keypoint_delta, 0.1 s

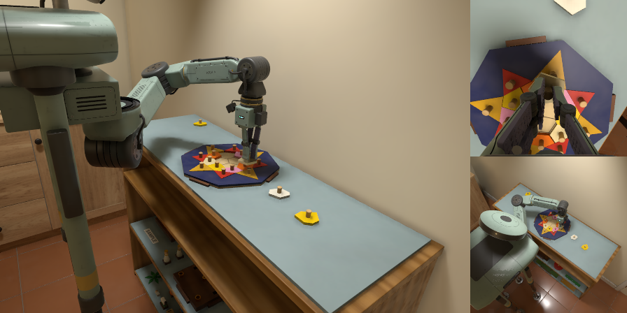R 57 372 864, 0 100 0, -63 0 -77, 11. Base. Camera 457, 2 41 91, 100 -5 0

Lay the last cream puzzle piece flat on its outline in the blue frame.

R467500531494500487501500510 B500500500
